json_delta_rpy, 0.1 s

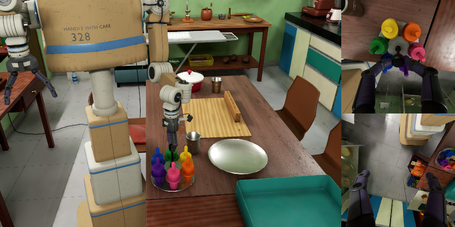R 309 -270 462, 0 0 -100, 0 100 0, 126, tips 0 -74 146, 0 74 147. L 356 212 167, 0 -1 -100, 99 -10 0, 24, tips 0 21 146, 0 -20 146. Base. Camera 1327 -142 882, -83 30 -48, 35 94 -2

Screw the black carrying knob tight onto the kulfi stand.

{"left": {"grip": 0.08, "index": {"index_x": 0.0, "index_y": -2.4, "index_z": 1.5}}}
